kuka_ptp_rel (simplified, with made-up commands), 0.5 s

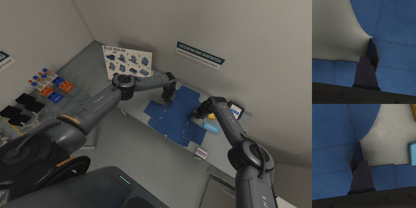R joints 66 8 -96 41 -64 -6 -58, 570 -107 856, 0 7 -100, 1 -100 -7, 0. L joints 66 12 -95 45 -64 -7 -58, 568 135 856, 0 -7 -100, 1 -100 7, 0. Torso joints 558. Base. Camera 209 30 1667, 33 20 -92, 53 -85 0

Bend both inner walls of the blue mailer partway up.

R: PTP_REL {A1 -1.22, A2 18.55, A3 1.34, A4 24.23, A5 -0.93, A6 -6.95, A7 4.31}
L: PTP_REL {A1 -1.30, A2 17.54, A3 0.86, A4 22.18, A5 -0.92, A6 -6.37, A7 3.57}
